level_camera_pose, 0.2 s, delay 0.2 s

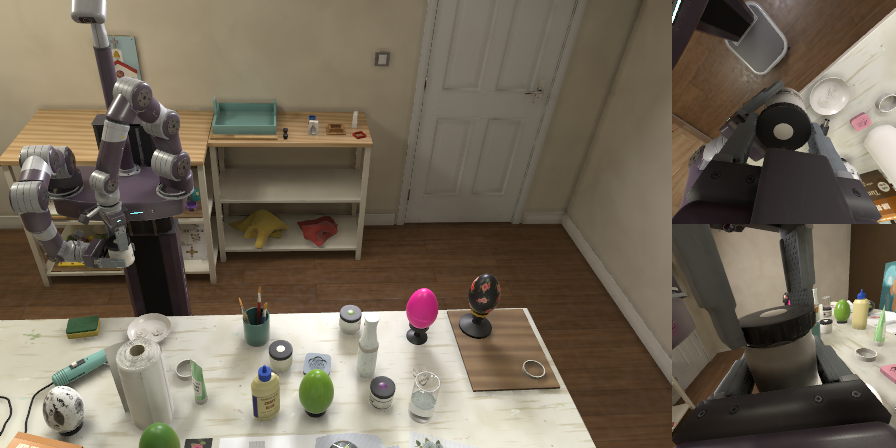R -629 1185 1387, 100 1 -3, -3 0 -100, 73. L -645 1128 1388, 0 100 0, 65 0 -76, 72. Base. Camera 1407, 3 59 80, 100 -5 0
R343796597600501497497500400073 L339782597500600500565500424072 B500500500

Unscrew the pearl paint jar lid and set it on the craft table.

R343796597600501497497500400063 L349776594498600502559502419062
